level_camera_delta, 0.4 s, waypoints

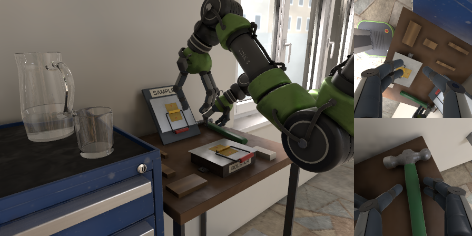R 149 333 1064, -28 84 46, 92 10 39, 43, tips 0 -31 145, 12 29 147, -12 29 147. L 44 156 661, 0 100 0, -85 0 53, 39, tips 0 29 146, 12 -28 147, -12 -27 146. Base. Camera 360, -1 28 96, 100 2 0

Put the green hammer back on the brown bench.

R512438484500500500501t500500500i500500500m500501500 L500500500t500500500i500501500m500500500 B500500500
